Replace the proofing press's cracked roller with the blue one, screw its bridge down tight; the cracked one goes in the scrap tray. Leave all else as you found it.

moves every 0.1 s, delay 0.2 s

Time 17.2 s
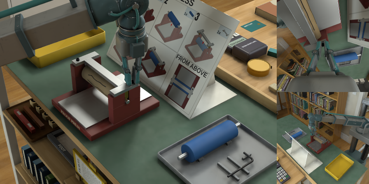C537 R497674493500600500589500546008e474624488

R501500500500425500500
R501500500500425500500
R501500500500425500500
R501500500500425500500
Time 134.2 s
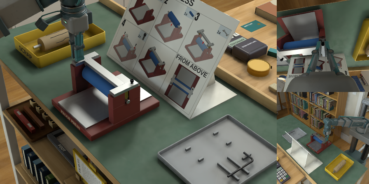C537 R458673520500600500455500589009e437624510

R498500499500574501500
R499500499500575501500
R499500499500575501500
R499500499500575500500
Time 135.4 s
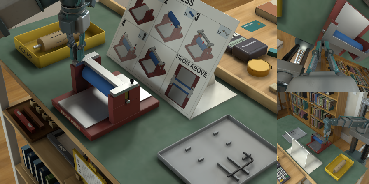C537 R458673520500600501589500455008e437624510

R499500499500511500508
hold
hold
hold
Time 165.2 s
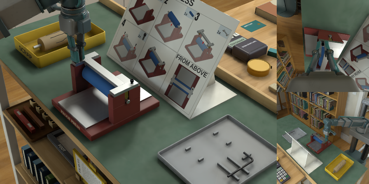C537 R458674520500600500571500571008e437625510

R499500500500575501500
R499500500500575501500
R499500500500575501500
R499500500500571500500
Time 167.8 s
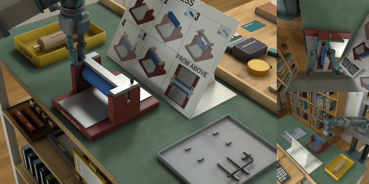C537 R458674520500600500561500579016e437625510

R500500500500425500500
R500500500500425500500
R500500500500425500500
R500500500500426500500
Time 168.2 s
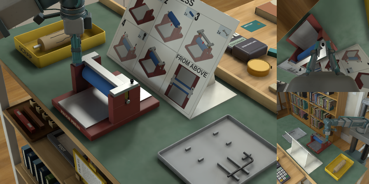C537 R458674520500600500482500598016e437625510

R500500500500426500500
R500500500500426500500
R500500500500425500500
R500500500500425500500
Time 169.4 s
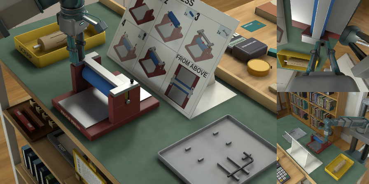C537 R458674520500600500457500410016e437625510

hold
hold
R500500500500497500484
hold
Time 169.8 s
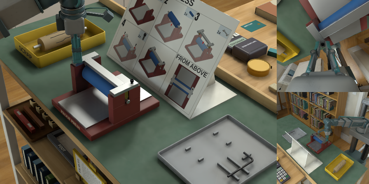C537 R458674520500600500519500402016e437625510

hold
hold
hold
hold
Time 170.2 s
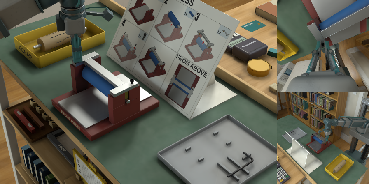C537 R458674520500600500522500402009e437625510

R500500499500523500500
R500500499500546500500
R500500499500565500500
R500500499500572500500
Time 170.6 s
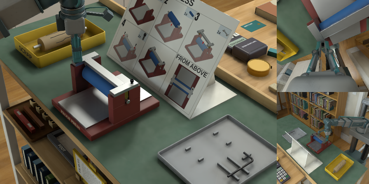C537 R458674520500600500517500402009e437625510

R500500499500575500500
R500500499500575500500
R500500499500575500500
R500500499500575500500
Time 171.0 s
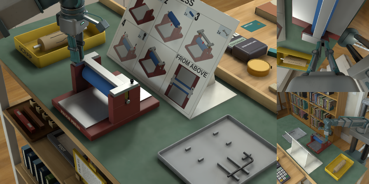C537 R458674520500600500446500416009e437625510

R500500499500575500500
R499500499499575500500
R499500499499575500500
R499500498499575500500
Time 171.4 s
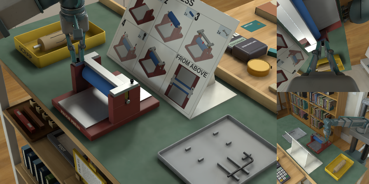C537 R458674520500600501401500484009e437625510

R499500498500575500500
R499500498500575500500
R499500499500576500500
R499500499500576501500
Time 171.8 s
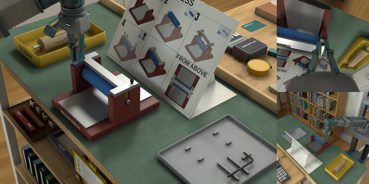C537 R458674520501600500422501562009e436625510

R499500499500575501500
R498500499500571501500
R499500499500552500500
hold
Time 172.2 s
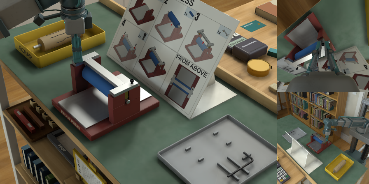C537 R458674520500600500495500600009e437625510

hold
hold
hold
hold
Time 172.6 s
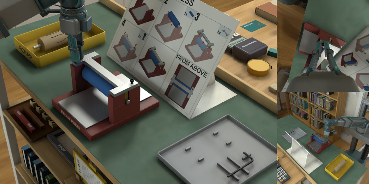C537 R458674520500600500538500592008e437625510

R500500499499520500500
R500500499499539500500
R500500499500555500500
R500500499500560500500
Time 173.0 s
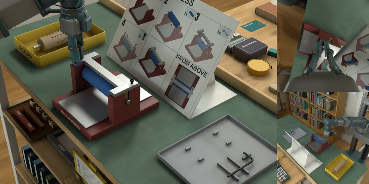C537 R458674520500600500542500591008e437625510

R500500498500562500500
R500500499500563501500
R499500499500563501500
R499500499500563500500
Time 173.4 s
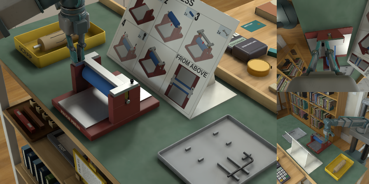C537 R458674520500600500588500548009e437625510

R499500499500562500500
R499500500500562500500
R499500500500562500500
R499500500500560500500
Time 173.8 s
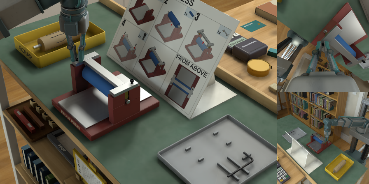C537 R458674520500600500598500480008e437625510

R500500500500543500500
R500500500500524500500
hold
R500500500500503500500
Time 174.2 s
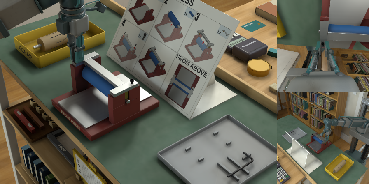C537 R458674520500600500566500425009e436625510

hold
hold
hold
R500500500500500500510
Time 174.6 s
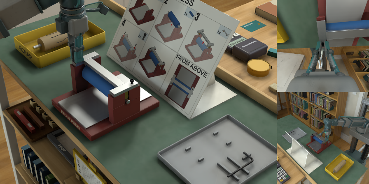C537 R458674520500600500560500420008e436625510

R500500500500500500507
hold
hold
R500500500500487500500
R500500500500465500500
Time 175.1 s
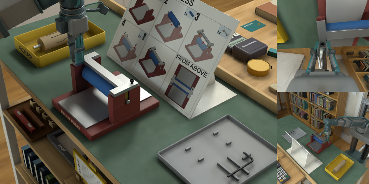C537 R458674520500600500560500420016e436625510

R500500500500444500500
R500500500500432500500
R500500500500428500500
R500500500500426500500
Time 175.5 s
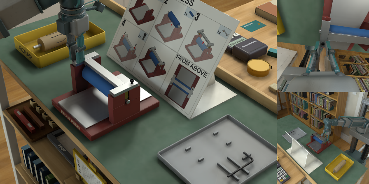C537 R458674520500600500581500441016e436625510

R500500500500425500500
R500500500500425500500
R500500500500425500500
R500500500500426500500
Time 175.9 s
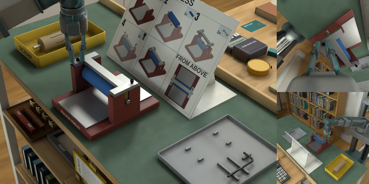C537 R458674520500600500598500518016e437625510

R500500500500426500500
R500500500500426500500
R500500500500425500500
R500500500500425500500
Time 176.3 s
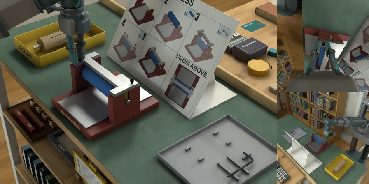C537 R458674520500600500552500585016e437625510

R500500500500425500500
R500500500500425500500
R500500500500425500500
R500500500500425500500
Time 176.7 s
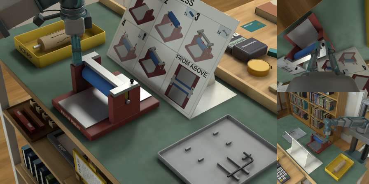C537 R458674520500600500472500596016e437625510

R500500500500426500500
R500500500500426500500
R500500500500426500500
R500500500500425500500
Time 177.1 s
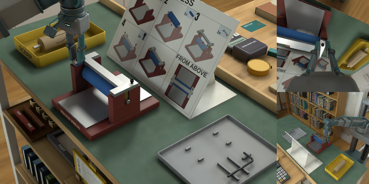C537 R458674520500600500410500543016e437625510

R500500500500425500500
R500500500500425500500
R500500500500425500500
R500500500501425500500
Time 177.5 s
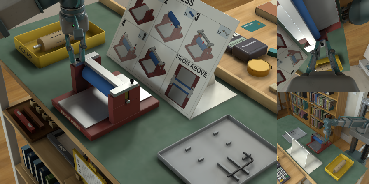C537 R458674520500600500408500462016e437625510

R500500500501426500500
R500500500501426500500
R500500500500438500500
R500500500500460500500
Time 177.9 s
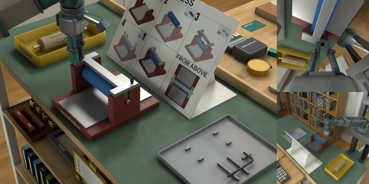C537 R458674520500600500467500406016e437625510

hold
hold
R500500500500498500484
hold
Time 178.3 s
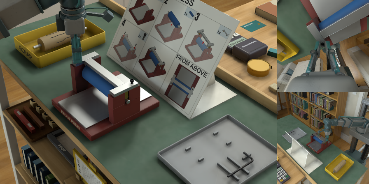C537 R458674520500600500520500402016e437625510

hold
hold
hold
hold
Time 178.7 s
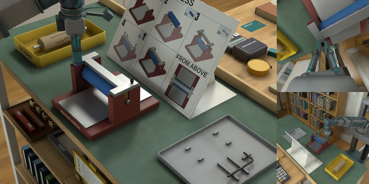C537 R458674520500600500522500403009e437625510

hold
hold
R500500500500524500500
R500500500500547500500
R500500500500566500500
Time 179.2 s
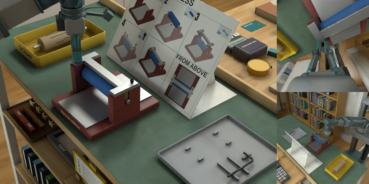C537 R458674520500600500522500402008e437625510

R501500499500572500500
R501500499499574500500
R500500499499575500500
R500500499499575500500
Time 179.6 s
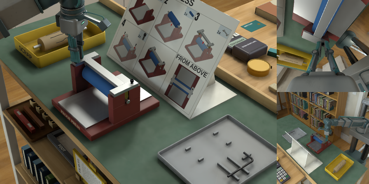C537 R458674520500600501455501411009e437625510

R499500499500575500500
R499500499500575500500
R499500499500575500500
R499500500500575500500
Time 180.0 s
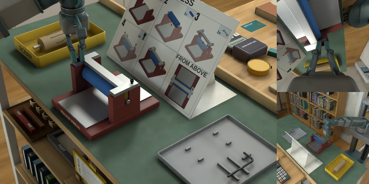C537 R458674520501600500403501474009e436625510

R499500500500575501500
R500500500500575501500
R500500500500575501500
R500500500500575500500
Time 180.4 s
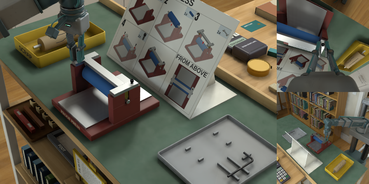C537 R458674520501600500416501554009e436625510

R500500500500575500500
R500500500500575500500
R501500500500575500500
R501500499499575500500
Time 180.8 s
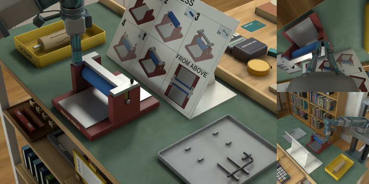C537 R458674520500600500484500599009e437625510

R500500499499575500500
R500500499500575500500
R499500499500575500500
R499500499500575500500
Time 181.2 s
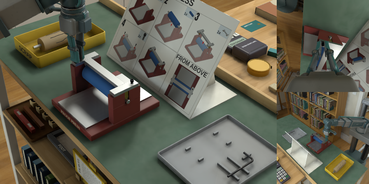C537 R458674520500600500563500578008e437625510

R499500499500575500500
R499500499500575500500
R499500499500575500500
R499500500500575501500
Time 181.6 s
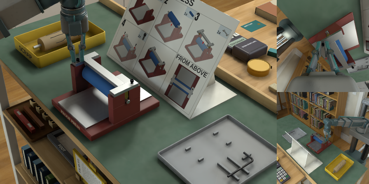C537 R458674520500600500600500506009e437625510

R499500500500572501500
R500500500500552500500
R500500500500529500500
hold
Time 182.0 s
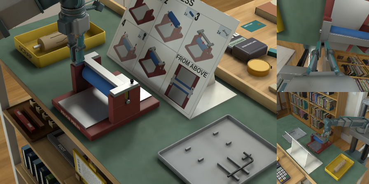C537 R458674520500600500572501431009e437625510

R500500500
R500500500500501500500
hold
hold
R500500500500500500515
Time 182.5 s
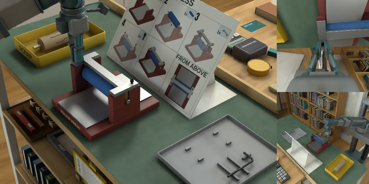C537 R458674520500600500560501420008e437625510

hold
hold
hold
hold
hold
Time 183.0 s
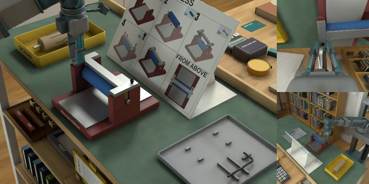C537 R458674520500600500560501420024e437625510

R500495500500493500500
R501486500500481500500
R502479498500467500500
R504478497500455500500
R507481495500448500500
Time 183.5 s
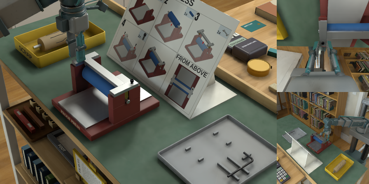C537 R458671520500600500569500427024e437624510

R509483494500444500500
R511485492500443500500
R513488491500442500500
R514490490500442500500
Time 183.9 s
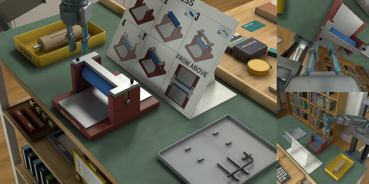C537 R460665518500600500597500476024e439618509

R515492489500443500500
R516493488500443500500
R516494488500443500500
R516495489500442500500
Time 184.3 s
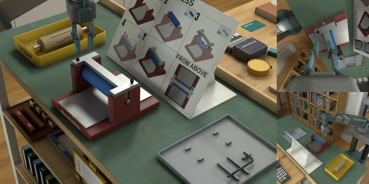C537 R465662515500600500592500539024e443614507

R516496489500442500500
R516496488500442500500
R517497488500442500500
R517498488500443500500
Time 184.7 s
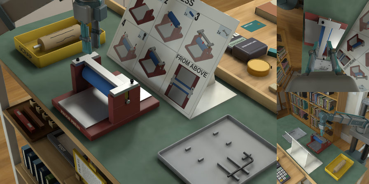C537 R470660511499600500549500587024e448613504

R517499488500443499500
R517499488500443499500
R516499488500442499500
R517499488500442500500
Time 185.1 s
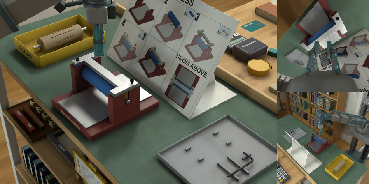C537 R476659507500600500487500599024e453612501

R517500488500442500500
R517501489500442500500
R516501489500442500500
R516502488500443500500
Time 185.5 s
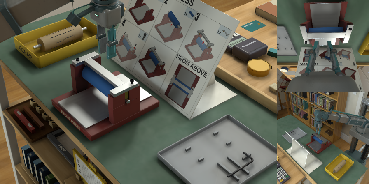C537 R481659504500600500430500571024e458611497

R516502488500443499500
R517503488500443499500
R516504488500442499500
R516505488499442500500
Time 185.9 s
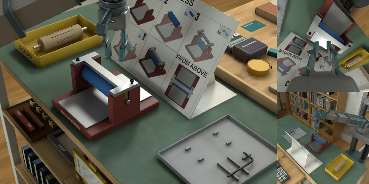C537 R487660500500600500401500515024e463612494

R516507489500442500500
R515508490500442500500
R514510490500442500500
R512513491500443500500
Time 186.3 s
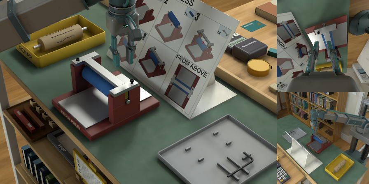C537 R492661496500600500412500452024e468613491

R510515492500443499500
R508517495500446499500
R505518497500451499500
R503518498500463500500
